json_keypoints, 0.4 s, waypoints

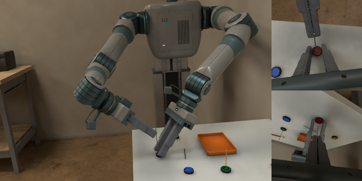R 740 -199 90, -19 71 -68, -94 -33 -7, 1. L 735 -174 19, 15 -55 -82, -97 -26 0, 29. Camera 1529 -245 458, -96 0 -27, 3 100 -8
{"right": {"points": [763.1, -283.9, 172.0, 749.5, -195.6, 91.1, 730.0, -202.4, 89.7]}, "left": {"points": [717.2, -107.3, 117.7, 711.6, -179.9, 19.3, 758.7, -167.5, 19.5]}}

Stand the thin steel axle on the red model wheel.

{"right": {"points": [765.7, -271.7, 158.1, 752.6, -184.0, 76.6, 733.2, -189.3, 76.5]}, "left": {"points": [716.8, -107.4, 117.5, 716.2, -178.8, 19.1, 753.7, -168.9, 19.3]}}
